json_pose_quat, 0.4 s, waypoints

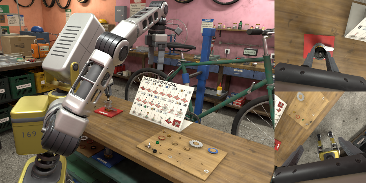R 403 27 497, 0 0 -100, 0 -100 0, 110. L 290 717 152, 21 15 -97, 57 -82 0, 33. Base. Camera 117 -815 661, 24 92 -31, 97 -24 3
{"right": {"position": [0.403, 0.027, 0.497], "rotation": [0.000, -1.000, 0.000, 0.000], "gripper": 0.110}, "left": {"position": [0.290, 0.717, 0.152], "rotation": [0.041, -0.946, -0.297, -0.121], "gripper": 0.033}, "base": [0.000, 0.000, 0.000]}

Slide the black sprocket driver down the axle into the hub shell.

{"right": {"position": [0.403, 0.026, 0.497]}, "left": {"position": [0.289, 0.716, 0.114], "rotation": [0.041, -0.946, -0.297, -0.124], "gripper": 0.023}}
